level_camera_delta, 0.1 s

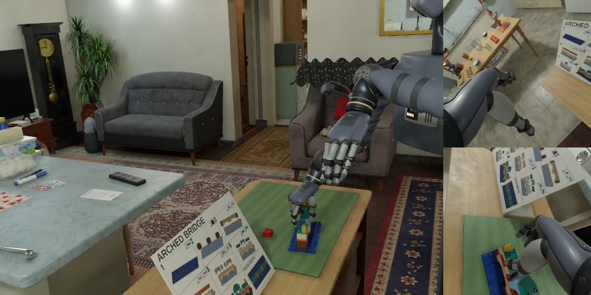R 236 671 1303, 0 100 0, -89 0 -46, 32, tips 15 15 125, 15 80 125, 7 44 67, -10 40 61, -22 40 54. L 248 347 915, 0 100 0, 70 0 71, 96, tips 15 12 123, 21 -106 124, 4 -106 125, -13 -107 122, -28 -104 102. Base. Camera 792, -2 29 96, 100 6 0

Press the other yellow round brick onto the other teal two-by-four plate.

R495479535500497500507t500495500i500505500m499500506r500500502l501499504 L500500500500500500500 B500500500
